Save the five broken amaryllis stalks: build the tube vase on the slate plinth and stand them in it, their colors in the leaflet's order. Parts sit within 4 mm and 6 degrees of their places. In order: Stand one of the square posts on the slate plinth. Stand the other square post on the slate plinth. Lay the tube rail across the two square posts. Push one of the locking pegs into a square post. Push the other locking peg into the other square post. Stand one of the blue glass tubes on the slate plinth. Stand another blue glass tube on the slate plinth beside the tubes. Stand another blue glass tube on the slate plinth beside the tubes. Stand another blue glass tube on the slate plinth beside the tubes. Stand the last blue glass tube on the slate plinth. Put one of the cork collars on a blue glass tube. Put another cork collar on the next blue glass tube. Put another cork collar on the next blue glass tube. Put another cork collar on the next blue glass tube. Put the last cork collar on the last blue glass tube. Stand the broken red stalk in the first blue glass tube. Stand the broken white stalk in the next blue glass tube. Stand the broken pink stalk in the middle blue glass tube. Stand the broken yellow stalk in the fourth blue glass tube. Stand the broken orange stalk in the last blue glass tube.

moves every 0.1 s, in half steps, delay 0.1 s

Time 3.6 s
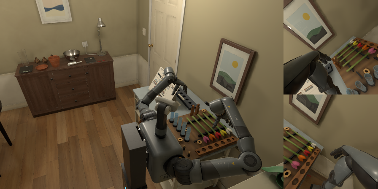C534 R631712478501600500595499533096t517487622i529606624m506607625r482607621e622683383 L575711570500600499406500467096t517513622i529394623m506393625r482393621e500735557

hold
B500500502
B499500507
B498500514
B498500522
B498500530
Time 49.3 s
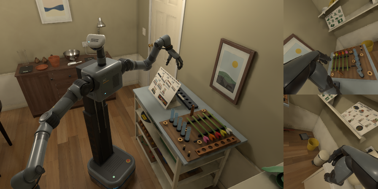C534 R395746360501600499588498453033t517522623i526571625m506571625r487541567e365688457 L564667609499600500416500555096t517513622i529394623m506393625r482393621e508691661

B512501574
B513501577
L500500502 B513501580
B513501583
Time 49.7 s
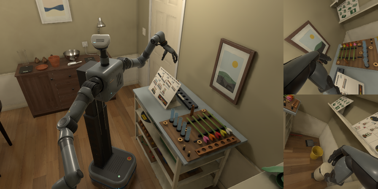C534 R446746359501600500596498473033t517522623i526571625m506571625r487541567e396688446 L557667638500600500407500536096t517513622i529394623m506393625r482393621e491691676

R500498502 B514501585
B514501586
B514502586
B514502587
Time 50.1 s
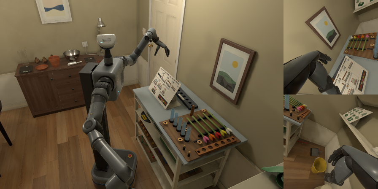C534 R504746371501600500600499498033t517522623i526571625m506571625r487541567e434688443 L542667669500600500401500511096t517513622i529394623m506393625r482393621e469691689

B514502586
B514502584
B514502583
B514502582
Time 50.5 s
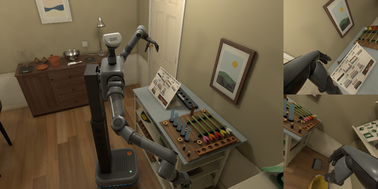C534 R559746398501600500597499524033t517522623i526571625m506571625r487541567e472688449 L519667695500600499401500485096t517513622i529394623m506393625r482393621e442691696

B513502580
B512501576
B512501573
B512501570
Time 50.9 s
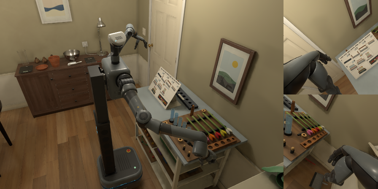C534 R603746435501600501589499547033t517522623i526571625m506571625r487541567e506688464 L491667714500600499408500462096t517513622i529394623m506393625r482393621e417691697

B511501568
B510501563
R499500498 B509501559
B508501554
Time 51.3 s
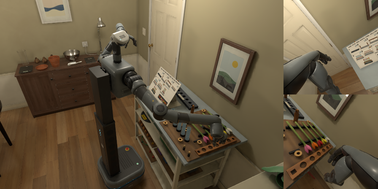C534 R632746474501600501577499564033t517522623i526571625m506571625r487541567e531688483 L466667724500600499417500444096t517513622i529394623m506393625r482393621e397691692

B508501548
B507501542
R499500498 L502500499 B506501536
B505501531
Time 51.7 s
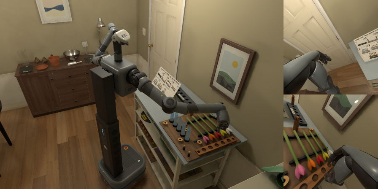C534 R647745505501600501567499574033t517522623i526571625m506571625r487541567e546688499 L446667728500600499427500432096t517513622i529394623m506393625r482393621e382691686

B504501525
R499498498 B503501519
L500498500 B502501513
R500500496 L502498499 B500501507
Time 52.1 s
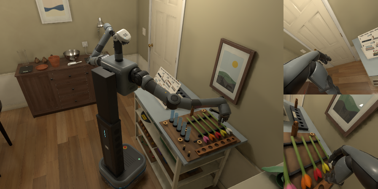C534 R653746522501600501561499579033t517522623i526571625m506571625r487541567e553688509 L435667729500600499432500426096t517513622i529394623m506393625r482393621e375691682

hold
L501500497
hold
hold
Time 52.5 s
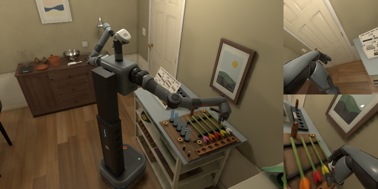C534 R654746524501600501560499580033t517522623i526571625m506571625r487541567e554688510 L434667729500600499433500426096t517513622i529394623m506393625r482393621e374691682

hold
R495500521492500501500t500499500i500502500m500502500 B500500500
R491500544484500502500
R483500570477498502500
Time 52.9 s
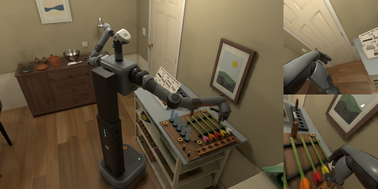C534 R654746526501600499560500580033t517522623i526572625m506572625r487541567e553688509 L434667729500600499433500426096t517513622i529394623m506393625r482393621e374691682

R476500590474498499500t500499500
R471500600477498496500
R465502600483498494500
R461500597488498492500
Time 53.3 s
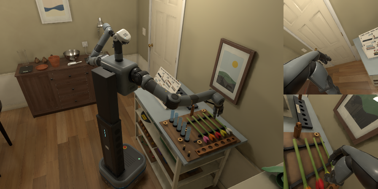C534 R649746543501598482559514579036t517521623i526573625m506573625r487541567e551685506 L434667729500600499433500426096t517513622i529394623m506393625r482393621e374691682

R458502594492496490500
R455502591498496490500
R450502591500496489500
R445502588505496490500
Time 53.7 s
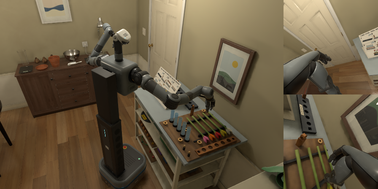C534 R640746564509597475558515580036t517521623i526573625m506573625r487541567e550685505 L434667729500600499433500426096t517513622i529394623m506393625r482393621e374691682

R442502585507496491500
R441504582509494490500
R440506580509494490500
R445518569510496492500
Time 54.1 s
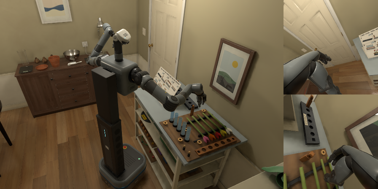C534 R628746583517596480557507582036t517521623i526573625m506573625r487541567e548690505 L434667729500600499433500426096t517513622i529394623m506393625r482393621e374691682

R456528555509496495500
R474536533
R490534514502498499500
R498522501
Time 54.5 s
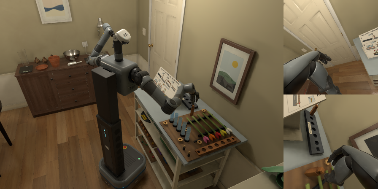C534 R619751595522597485555501584036t517521623i526573625m506573625r487541567e546698507 L434667729500600499433500426096t517513622i529394623m506393625r482393621e374691682

R499508498
hold
hold
hold
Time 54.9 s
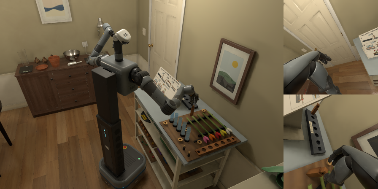C534 R618754595522597486554500584036t517521623i526573625m506573625r487541567e545699507 L434667729500600499433500426096t517513622i529394623m506393625r482393621e374691682

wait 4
R499500498
hold
hold
hold
R499518496501500497500
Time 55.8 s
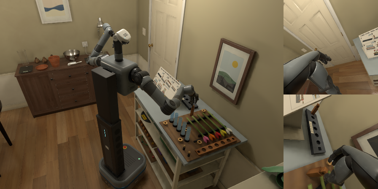C534 R618754595522597486554500584036t517521623i526573625m506573625r487541567e545699507 L434667729500600499433500426096t517513622i529394623m506393625r482393621e374691682

R497536492
R495546493502500499500
R497544497
R499542498
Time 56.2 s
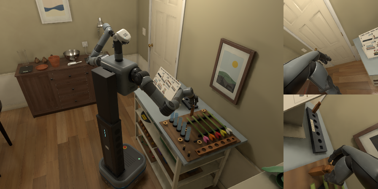C534 R618760594523596487554499584036t517521623i526573625m506573625r487541567e543702507 L434667729500600499433500426096t517513622i529394623m506393625r482393621e374691682

R500534500
R500520500
hold
hold
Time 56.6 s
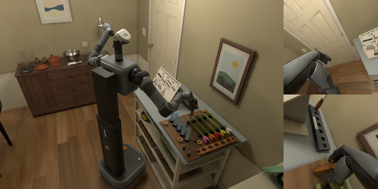C534 R618768594523597487554499584036t517521623i526573625m506573625r487541567e542706509 L434667729500600499433500426096t517513622i529394623m506393625r482393621e374691682

Rt500503500i500497500m500497500
Rt500508500i499491500m500491500
Rt500512500i499488500m500488500
Rt500501500i500499500m500499500
Rt501507498i500497498m500497498r500500498
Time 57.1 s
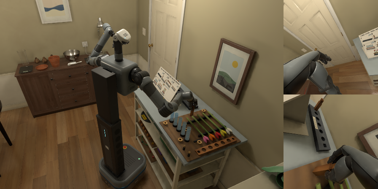C534 R618768594523596487554499584021t516527624i525565625m506565625r487541567e542706509 L434667729500600499433500426096t517513622i529394623m506393625r482393621e374691682

Rt502514496i500494498m500495497r500500497
Rt502519494i499490497m500491496
Rr500500497
Ri499490497m500491497r500500497
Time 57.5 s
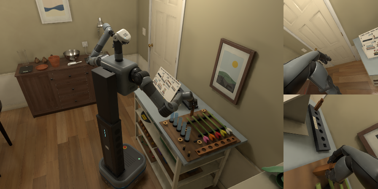C534 R618768594523596487554499584019t517530623i525565624m506565624r487541564e542706509 L434667729500600499433500426096t517513622i529394623m506393625r482393621e374691682

hold
Rr500500497
R500496500
R500478500
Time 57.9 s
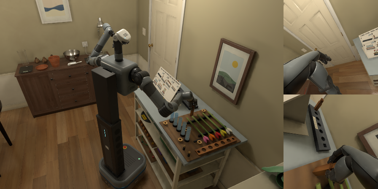C534 R618768594523596487554499584018t517530623i525565624m506565624r487541561e542706509 L434667729500600499433500426096t517513622i529394623m506393625r482393621e374691682

R501458502500498500500r500501497
R504452516500488500500
R509458531500478500500
R513472542500470500500
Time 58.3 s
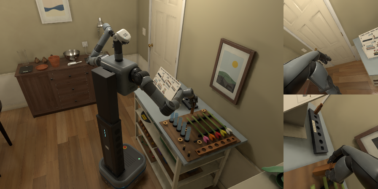C534 R619759596524596488549499587018t517530623i525565624m506565624r487542558e544702508 L434667729500600499433500426096t517513622i529394623m506393625r482393621e374691682

R515486546498466501500r500501499
R515492546499464503500e543468531
R513492546501462502500e540472534
R513492546502464499500e535482536
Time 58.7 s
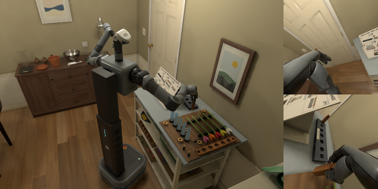C534 R622756606526596493525500597018t517530623i525565624m506565624r486542557e553695513 L434667729500600499433500426096t517513622i529394623m506393625r482393621e374691682

R515492546500464500500e530492542
R515490546501464502500
R514490548501464502500
R514492548500464500500
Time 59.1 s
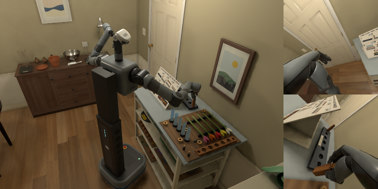C534 R625755617526597501499500600018t517530623i525565624m506565624r486543557e560693522 L434667729500600499433500426096t517513622i529394623m506393625r482393621e374691682

R513494546500464500500
R514500544500466500500
R512508538500470500500
R507520525500482500500
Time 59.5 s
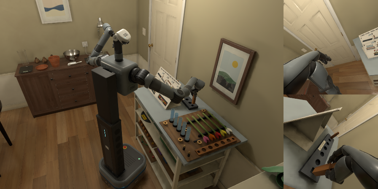C534 R628755627525597507473500596018t517530623i525565624m506565624r486543557e564695535 L434667729500600499433500426096t517513622i529394623m506393625r482393621e374691682

R502528510500492500500
R498522501
hold
hold
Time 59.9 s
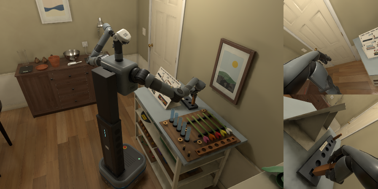C534 R628759629525597508467500594018t517530623i525565624m506565624r486543557e565697542 L434667729500600499433500426096t517513622i529394623m506393625r482393621e374691682

hold
hold
hold
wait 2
R499508492501498502500
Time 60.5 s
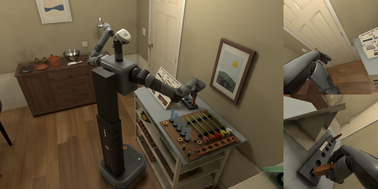C534 R628759629525597508467500594018t517530623i525565624m506565624r486543557e565698542 L434667729500600499433500426096t517513622i529394623m506393625r482393621e374691682

R497516486501498504500
R497514491
Rt501516495
R501502502
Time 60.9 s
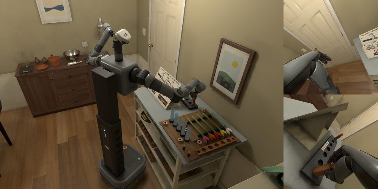C534 R628762627523597509466499594018t517530623i525565624m506565624r486543557e564698541 L434667729500600499433500426096t517513622i529394623m506393625r482393621e374691682

R501504504
R501506504
R503508503
R502510499
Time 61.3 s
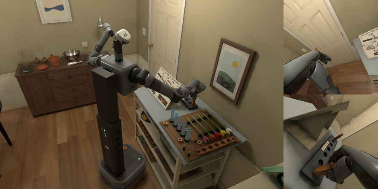C534 R628762628523597509466499594018t516530623i525565624m506565624r486543557e564699542 L434667729500600499433500426096t517513622i529394623m506393625r482393621e374691682

R499508498
hold
hold
hold
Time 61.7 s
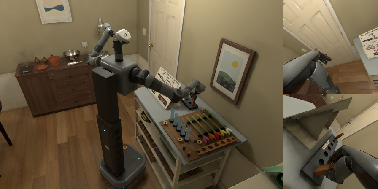C534 R628764628523597509466499594018t516530623i525565624m506565624r486543557e564699543 L434667729500600499433500426096t517513622i529394623m506393625r482393621e374691682

R500508500
R500518500
R500520500
R500516500
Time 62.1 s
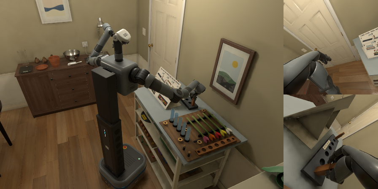C534 R628767628523597509466499594018t516530623i525565624m506565624r486543557e564700544 L434667729500600499433500426096t517513622i529394623m506393625r482393621e374691682

R500510500
hold
hold
hold
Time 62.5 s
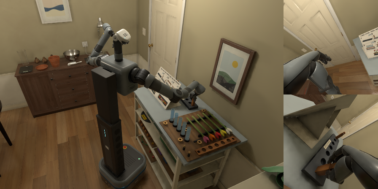C534 R628768628523597509467499594018t516530623i525565624m506565624r486543557e564701545 L434667729500600499433500426096t517513622i529394623m506393625r482393621e374691682

Rt501512497i499493498m500494498
Rt500504499i500498499m500498499
Rt500499500i500501500m500501500
Rt500499500
Rt500499500i500502500m500502500
Rt500498500i500503500m500503500
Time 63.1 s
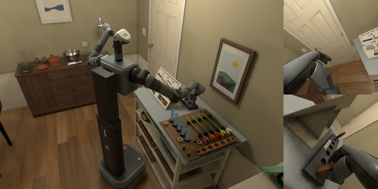C534 R628768628523597509467499594022t516527623i525566624m506566624r486543557e564701545 L434667729500600499433500426096t517513622i529394623m506393625r482393621e374691682

Rt500496500i500504500m500504500
hold
Rm500502500r500499504
Rt501498500i500501500r500499505
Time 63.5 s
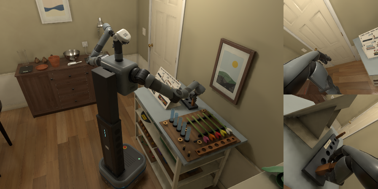C534 R628768628523597509466499594029t516524623i526570624m506570624r486543557e563701545 L434667729500600499433500426096t517513622i529394623m506393625r482393621e374691682

Rm500501500r500499505
Ri500501500r500499505
R500498500r500499505
R499484498r500499504
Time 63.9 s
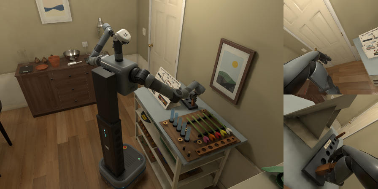C534 R628768628523597509466499594032t517523623i526571624m506571624r487541563e563701545 L434667729500600499433500426096t517513622i529394623m506393625r482393621e374691682

R499468498
R499456498r500500501
R500452500
R500458500
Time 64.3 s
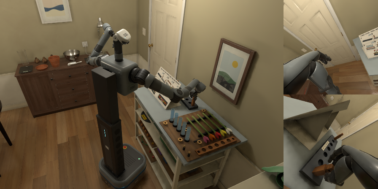C534 R628761628523597509466499594032t517523623i526571624m506571624r487540566e564699542 L434667729500600499433500426096t517513622i529394623m506393625r482393621e374691682

R500470500
R500484500
hold
hold
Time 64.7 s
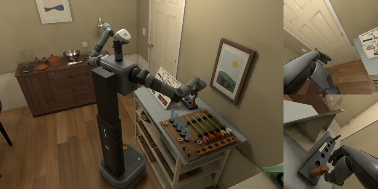C534 R628756628523597509466499594032t517523623i526571624m506571624r487540566e565697540 L434667729500600499433500426096t517513622i529394623m506393625r482393621e374691682

hold
R500480500e506486493
R500456500
R502430499
R500414500
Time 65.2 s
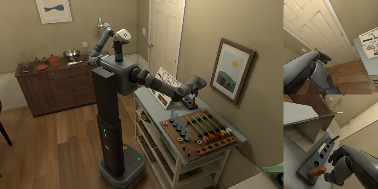C534 R628751628523597509466499594032t517523623i526571624m506571624r487540566e566694539 L434667729500600499433500426096t517513622i529394623m506393625r482393621e374691682

R500410500
R500418500
R500436500
R501456502
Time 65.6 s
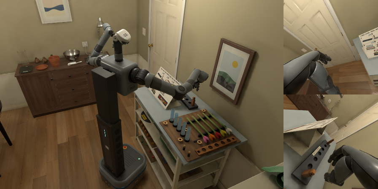C534 R628733628523597509466499594032t517523623i526571624m506571624r487540566e568688537 L434667729500600499433500426096t517513622i529394623m506393625r482393621e374691682

R501478502
hold
hold
hold
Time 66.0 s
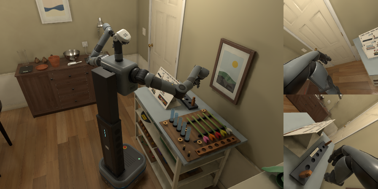C534 R628727628523597509466499594032t517523623i526571624m506571624r487540566e568685537 L434667729500600499433500426096t517513622i529394623m506393625r482393621e374691682

R499510498e501504497 L500508500e500508500
R499524498e501520497 L500524500e500524500
R500540500e499538498 L500540500e500540500
R501550502e500548500 L500550500e499550498
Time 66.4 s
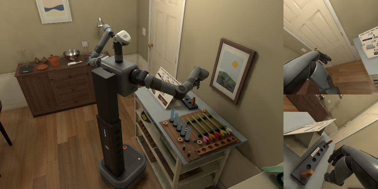C534 R628731627523597509466499594032t517523623i526571624m506571624r487540566e568687536 L434671729500600499433500426096t517513622i529394623m506393625r482393621e374694682

R501558502e498550501 L500558500e498554494
R502550499e498548501 L500550500e499550496
R501542497e499544498 L500544500e500544500
R499540498e499542498 L500540500e501542502
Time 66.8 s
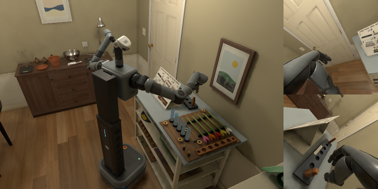C534 R628742628523597509466499594032t517523623i526571624m506571624r487540566e568698537 L434682729500600499433500426096t517513622i529394623m506393625r482393621e374705681

R500536500e499540498 L500534500e501538504
R500522500e502528499 L500520500e502524506
R500506500
hold
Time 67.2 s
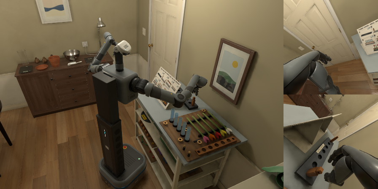C534 R628748628523597509466499594032t517523623i526571624m506571624r487540566e568706536 L434689729500600499433500426096t517513622i529394623m506393625r482393621e374712682

hold
hold
hold
R501500502e497512503
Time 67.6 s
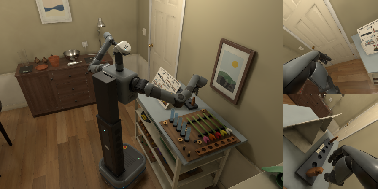C534 R628748628523597509466499594032t517523623i526571624m506571624r487540566e568706536 L434688729500600499433500426096t517513622i529394623m506393625r482393621e374712682

Re492538514
Re487554522
R498500501e483560530
Re481558535
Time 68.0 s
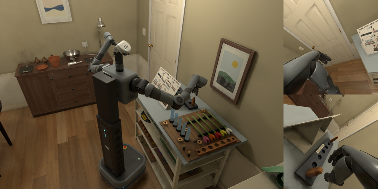C534 R628748628523597509466499594032t517523623i526571624m506571624r487540566e567713539 L434688729500600499433500426096t517513622i529394623m506393625r482393621e374712682

Re481554541
R501500502499500498500e479550546
Re478546551
R500500500e486530537
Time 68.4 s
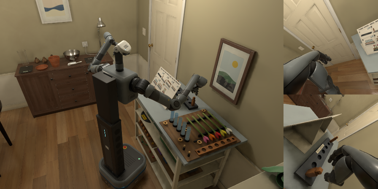C534 R628748628523597510466499594032t517523623i526571624m506571624r487540566e562724547 L434688729500600499433500426096t517513622i529394623m506393625r482393621e374712682

hold
hold
hold
Rt500498501i500502501
